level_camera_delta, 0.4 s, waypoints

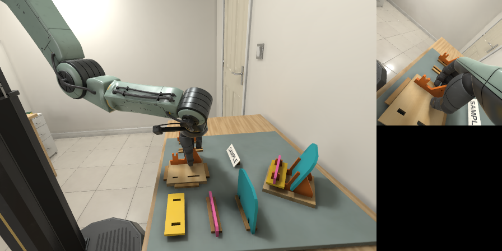R -17 351 518, 1 100 4, -6 -4 100, 30, tips 19 31 149, 31 81 150, 8 81 150, -13 48 79. Camera 1241, -3 41 91, 100 6 0

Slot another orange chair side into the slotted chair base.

R501426506500500500501t500500500i500500500m500500500r500500500
